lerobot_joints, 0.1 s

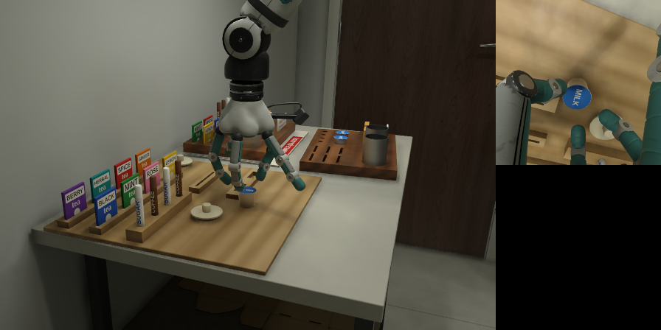R joints -5 46 97 0 37 -51, 616 53 867, 0 0 -100, 56 83 0, 49, tips 0 -33 147, 111 -36 131, 19 26 147, -19 26 147, -113 -37 129. Torso joints 731. Base. Camera 329 819 1174, 33 -89 -33, -94 -35 1
{"j1.pos": -5.3, "j2.pos": 45.6, "j3.pos": 97.0, "j4.pos": 0.1, "j5.pos": 37.2, "j6.pos": -50.7, "grip.pos": 31, "thumb_x.pos": 0.0, "thumb_y.pos": -32.9, "thumb_z.pos": 146.5, "index_x.pos": 110.6, "index_y.pos": -36.1, "index_z.pos": 131.3, "middle_x.pos": 19.2, "middle_y.pos": 26.3, "middle_z.pos": 146.7, "ring_x.pos": -19.3, "ring_y.pos": 26.2, "ring_z.pos": 146.9, "little_x.pos": -112.9, "little_y.pos": -36.6, "little_z.pos": 129.1, "t1.pos": 731.3, "forward.pos": 0.0, "left.pos": 0.0, "turn_left.pos": 0.0}

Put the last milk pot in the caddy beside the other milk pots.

{"j1.pos": -5.3, "j2.pos": 45.7, "j3.pos": 96.8, "j4.pos": -0.1, "j5.pos": 37.5, "j6.pos": -50.6, "grip.pos": 31, "thumb_x.pos": 0.0, "thumb_y.pos": -32.6, "thumb_z.pos": 146.7, "index_x.pos": 113.1, "index_y.pos": -36.9, "index_z.pos": 128.7, "middle_x.pos": 19.3, "middle_y.pos": 26.7, "middle_z.pos": 146.8, "ring_x.pos": -19.5, "ring_y.pos": 26.4, "ring_z.pos": 147.0, "little_x.pos": -113.1, "little_y.pos": -36.6, "little_z.pos": 128.8, "t1.pos": 731.2, "forward.pos": 0.0, "left.pos": -0.1, "turn_left.pos": 0.0}
